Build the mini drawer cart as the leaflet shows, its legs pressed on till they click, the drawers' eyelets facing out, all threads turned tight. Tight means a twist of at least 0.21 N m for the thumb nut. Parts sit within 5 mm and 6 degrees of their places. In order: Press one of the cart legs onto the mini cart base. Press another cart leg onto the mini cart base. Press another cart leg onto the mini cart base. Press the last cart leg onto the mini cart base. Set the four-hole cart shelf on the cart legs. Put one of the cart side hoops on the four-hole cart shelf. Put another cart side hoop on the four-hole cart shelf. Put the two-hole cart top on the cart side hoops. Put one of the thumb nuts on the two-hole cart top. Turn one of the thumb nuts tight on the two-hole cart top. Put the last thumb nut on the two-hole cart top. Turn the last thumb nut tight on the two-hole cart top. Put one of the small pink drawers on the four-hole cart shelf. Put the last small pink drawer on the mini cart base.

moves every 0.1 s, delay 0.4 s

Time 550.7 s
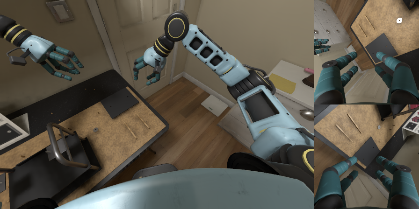C555 R485575337446584499416446497040t519472631i519528632m481528631r481472631e577563310 L417566335552585502415552499040t519528631i519472631m481472631r481528630e388552264

hold
Le497491497
Re500500500 Le495482494
Le494476491
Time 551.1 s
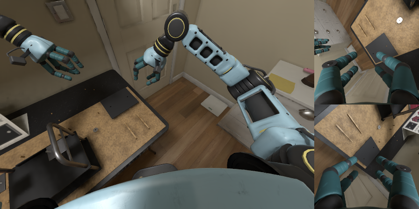C555 R485575337447584499416447497040t519472631i519528632m481528631r481472631e577563311 L417566335553585502415553499040t519528631i519472631m481472631r481528630e388552265

Le495473492
Le496471490
Le498470492
Le500470492
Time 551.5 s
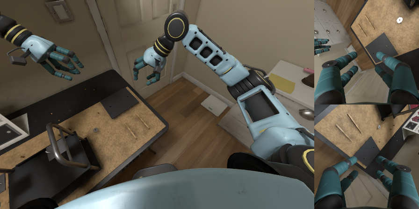C555 R485575337446584499416446497040t519472631i519528632m481528631r481472631e577563311 L417566335552585502415552499040t519528631i519472631m481472631r481528630e386548263

Le502471494
Le504471495
Le506471496
Le506475497
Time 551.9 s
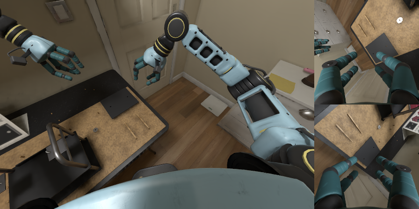C555 R485575337447584499416447497040t519472631i519528632m481528631r481472631e577563311 L417566335552585502415552499040t519528631i519472631m481472631r481528630e385539260

hold
hold
hold
hold
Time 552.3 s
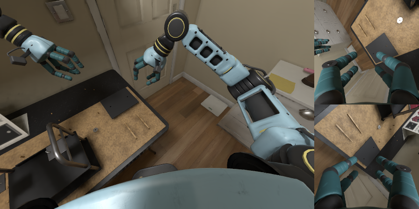C555 R485575337447584499416447497040t519472631i519528632m481528631r481472631e577563311 L417566335553585502415553499040t519528631i519472631m481472631r481528630e386530258

hold
R495509498501504501500t500503501i500495500m500496500r500504500 L502504501499495500500
R489520498501509502500t500504501i500494500m500495500r500505500 L502510504499490501500
R480534497501515504500t500505500m500495500r500505500 L502517507498483501500
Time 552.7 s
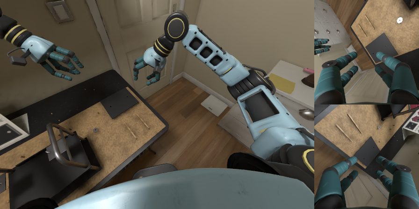C555 R485575337447585499416447497040t519472631i519528632m481528631r481472631e577563311 L417566335553585502415553499040t519528631i519472631m481472631r481528630e387529257

R475543497502519505500t500503499i500495499m500496499r500504499 L502522509497479501500
R471549496502521506500t500509497i500486496m500487496r500513496 L502525510497476501500
R469552496503522506500t500501500i500499500m500499500r500501500 L503527510497475502500e497502496
R469553496503523506500 L503527510497474502500e498500497
R468553496503523506500 L503526511497474502500
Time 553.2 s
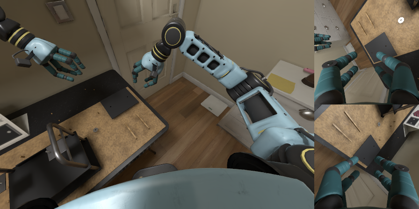C555 R481582337445583505417445505031t519476631i519523631m481523631r481476631e576568310 L417569337551586507415552488040t519528631i519472631m481472631r481528630e385530256

R469553496503523507500 L503526511497474501500
R468553496503523507500i500502500 L503526511497474501500
R468554496503524507500 L503527511497474501500
R468553496503524506500 L504527511497474502500
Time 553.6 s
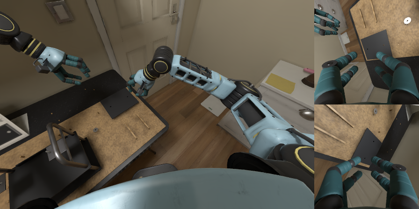C555 R471598337444580521423440523025t519479631i519519631m481520630r481480631e572576308 L418578341547587516421549464040t519528631i519472631m481472631r481528630e385530255

R469552495503523506500 L504526512497474502500e503505508
R471548495503521506500 L504526512497474502500
R476541496503518505500 L504526511497474501500e504508511
R482531497502514504500 L504527511497474501500e505507511
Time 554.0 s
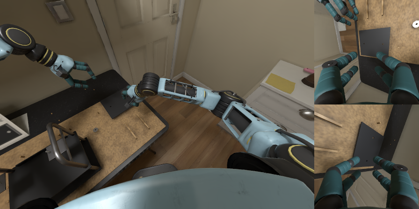C555 R461615337446576536435435540028t519478631i519522631m481522631r481478631e564587304 L418587345540588525434547441040t519528631i519472631m481472631r481528630e385531255

R490519498 L504526512497474502500e507507514
L504527512497474502500e509508517
L504526512497474502500e511506518
L504526512497474502500e513506519
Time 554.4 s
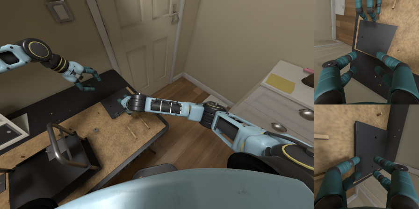C555 R452630336451572550449431551028t519478631i519522631m481522631r481478631e553595298 L419595349530590532453543423040t519528631i519472631m481472631r481528630e386533258

L504526512497474502500e514509521
L504526512497474502500e515510521
R500499499 L504527512497474501500e517510522
L504526512497474501500
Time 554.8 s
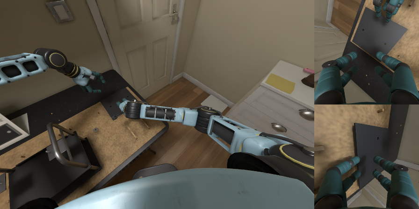C555 R450633336453571553453430553028t519478631i519522631m481522631r481478631e552596297 L419604353519592535475539411040t519528631i519472631m481472631r481528630e389535263

L504527512497474502500e521513523
L504527512497474502500e522516523
L504527512497474502500
L504526513497474502500
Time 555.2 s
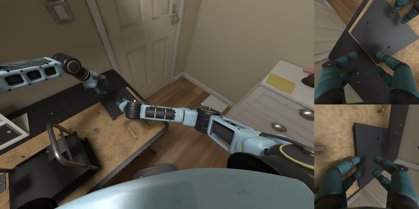C555 R450633336453571553453429553028t519478631i519522631m481522631r481478631e551596296 L420613357508593535501535406040t519528631i519472631m481472631r481528630e394537270

L504526512497474502500
L504526512497474502500
L504526512497475502500
L503525512497476502500
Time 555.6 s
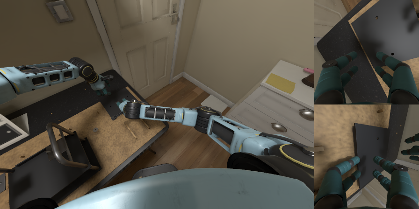C555 R450633336453571553453429553028t519478631i519522631m481522631r481478631e551596296 L421621361497595532527531409040t519528631i519472631m481472631r481528630e401542277

L503521510498480502500
L503515507498484501500
L502509503
L501504501
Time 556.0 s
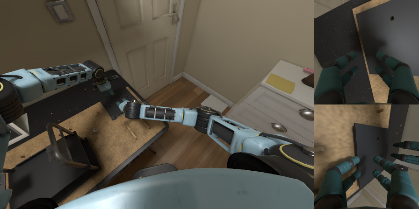C555 R450633336453571553453429553028t519478631i519522631m481522631r481478631e551596296 L421630366487596525550528419040t519528631i519472631m481472631r481528630e411549284

hold
hold
hold
hold
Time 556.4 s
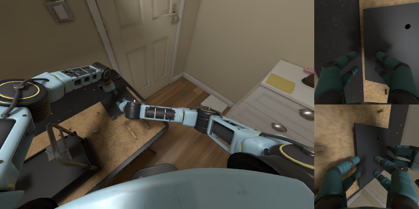C555 R450633336453571553453429553028t519478631i519522631m481522631r481478631e551596296 L421635368482596520563527427040t519528631i519472631m481472631r481528630e417554286

Lt500490501i500491500m500491500r500496502
Lt500486498r500489497
Lt500481494r500489498
Lt500482493r500489497
Lt500483492r500489497
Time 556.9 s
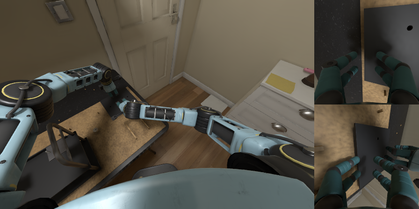C555 R450633336453571553453429553028t519478631i519522631m481522631r481478631e551596296 L421635368482596520564527428040t519527631i519471631m481471631r481527631e417554287

Lt500484490r500490496
Lt500484489r500490496
Lt500486490r500490495
Lt500489492r500490495
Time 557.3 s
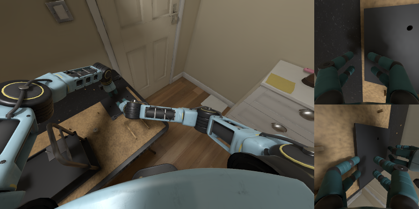C555 R450633336453571553453429553028t519478631i519522631m481522631r481478631e551596296 L421635368482596520563527428025t519505625i519464631m481464631r481515628e417554287

Lt500490493r500491495
Lt500490493r500491494
Lt500491493r500491494
Lr500491494
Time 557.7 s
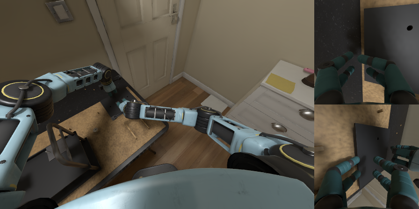C555 R450633336453571553453429553028t519478631i519522631m481522631r481478631e551596296 L421635368482596520563527428007t519487613i519464631m481463631r481504623e417554287

Lr500492493
R501501500 L501500499r500492493
R503508502500501500500 L504510499r500492493
R504516505 L507520499501500501500r500493493
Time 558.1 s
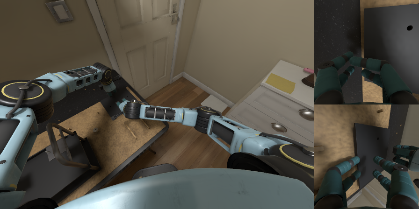C555 R450633336453571553453429553028t519478631i519522631m481522631r481478631e551596296 L421635368482596520563527428000t519476605i519464631m481463631r481494617e417554287

R503518507 L509528498r500493492
R500515508 L510528497r500495493
R498509508 L510520494r500496494
R496504507 L510511492r500498495
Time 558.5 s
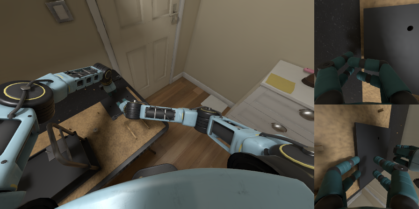C555 R450635337453571553453430553028t519478631i519522631m481522631r481478631e551597296 L422638368482596520563527428000t519476604i519464631m481463631r481485610e419556287

R496501506 L508504491r500498496
R496499505 L507500492r500499496
Lr500499496
Rt500501500 Li500505499m500505500r500500496
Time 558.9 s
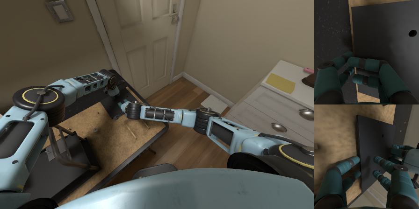C555 R449639339454571553453430553028t519478631i519522631m481522631r481478631e550597295 L425645367481596521563528428000t519476604i519464631m481463631r481480602e421560287

Rt500502500r500502500 Li500509499m500510500r500500496
R499500502501501501500t500504499i500495499m500495499r500505499 L503499497i500511500m500511500r500500496
Rt500507499i500491498m500491498r500509498 Lr500500496
Li500511500m500511500r500500496
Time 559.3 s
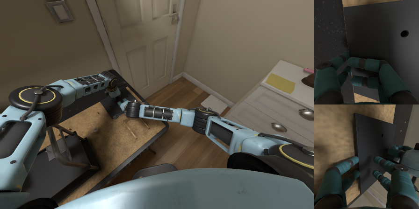C555 R449639340454571553453430554030t519476631i519522631m481522631r481476631e549597296 L426646366481596521563529428002t519476604i519458631m481458631r481479597e420559287

Rt500506498
R498497502m500498499 L503498497
R498492501t500504499i500500499r500506499 L504493497
R498485501t500502500i500502500m500502500r500504499 L504486497
R499473501i500504501m500504501r500503500e500490509 L504474497
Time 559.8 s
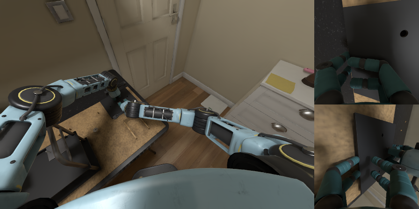C555 R449639340454571553453430554021t519478631i519515630m481515629r481478631e549597295 L426646366481596521563528428001t519476604i519458631m481458631r481479593e420559287

R499463502t500501500i500504501m500505501r500502500 L504463497
R499452502i500504501m500504501r500502500 L503453497
R499446502t500504499i500499500m500500501r500506499 L503446496
R499441502t500507498i500496499m500496499r500510497 L503442496
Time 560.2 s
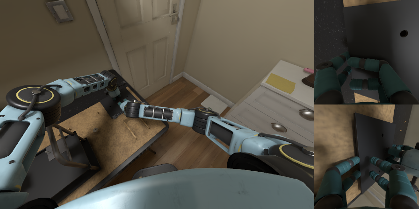C555 R449637340454571553453430554021t519477631i519514629m481514629r481478631e549596296 L426644366481596521563528428001t519476604i519458632m481458632r481479591e419557287

R499439502 L504440497
R499438501 L504439497e494470494
R499438502t500506499 L504439497e498470496
R499438501 L504438496
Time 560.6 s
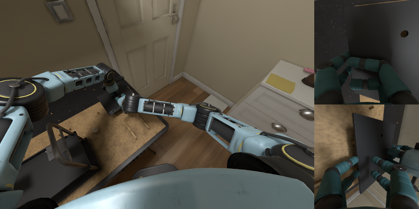C555 R449623340454571553453430554026t519475631i519517630m481517630r481475631e549591300 L426630366481596522563529428000t519476604i519459632m481459632r481479591e414548285

R499439501r500507499e489472514 L504439496
R499439501 L504438496
R499439502 L504439497
R499439502 L504439497
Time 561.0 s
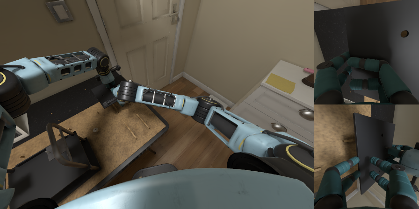C555 R449605340454571553453430554020t519477630i519514629m481514629r481478630e547585304 L426611366481596522563529428000t519475604i519459632m481459632r481479591e412538283

R499441502 L504441497
R500449502 L504449496e509481498
R499459501 L505459496
R499474501 L505473496
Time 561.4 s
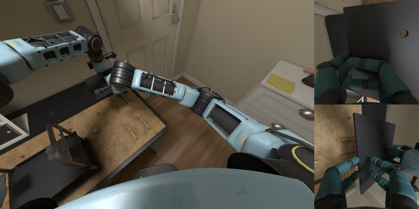C555 R449586340454571553453430554020t519477630i519514629m481514629r481478630e544576308 L426593366481596521563528428001t519476604i519459632m481459632r481479591e412531281

Ri500501500
R499494502m500501500r500506499
Rt500504499
hold
